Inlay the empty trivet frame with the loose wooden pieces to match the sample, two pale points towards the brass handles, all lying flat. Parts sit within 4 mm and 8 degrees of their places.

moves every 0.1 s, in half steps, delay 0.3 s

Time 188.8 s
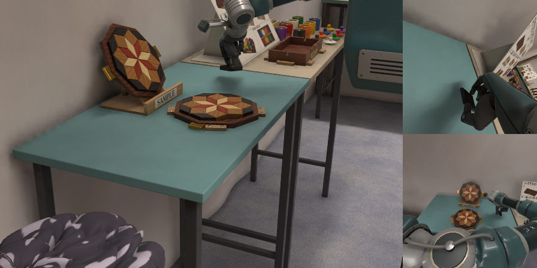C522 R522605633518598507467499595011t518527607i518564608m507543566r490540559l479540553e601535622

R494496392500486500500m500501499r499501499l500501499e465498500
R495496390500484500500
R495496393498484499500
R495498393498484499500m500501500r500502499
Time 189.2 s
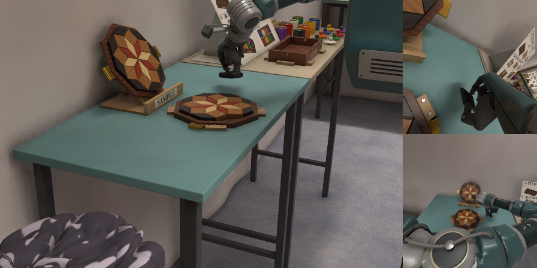C522 R521605611516598508457499590011t518528607i518564608m507544563r490541557l479541551e596536621

R494500395498486499500e436504490
R494500392500486500500
R494500392500484500500
R494504392500484500500
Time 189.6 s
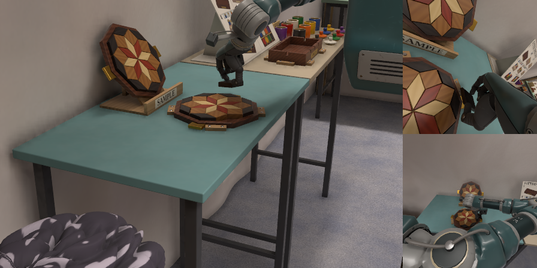C522 R520605589515598510447500585012t518528607i518564608m507545563r490543556l478542551e583537620

R494504395498484499500e415518464
R495506397497486501500e411502457
R496506407499488502500e410478452
R497506426500490500500e422466452
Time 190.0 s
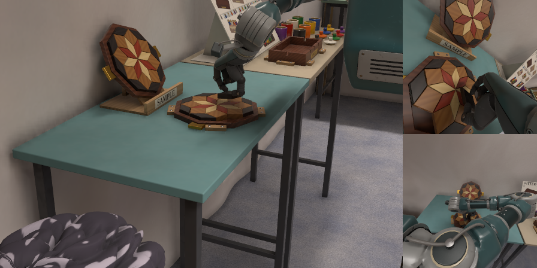C522 R518605567514598511438500578012t518528607i518564608m507545563r490543556l478542551e565541614

R497506445498492499500e445468463
R498504471
R502502489500498500500
hold
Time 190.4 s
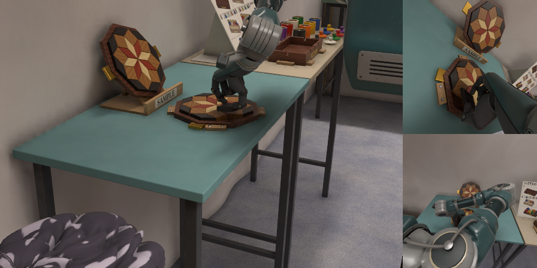C522 R518607551513598512432500573012t518528607i518564608m507545563r490543556l478542551e548535604

hold
R499512497
R498524499500502500500
R500520500
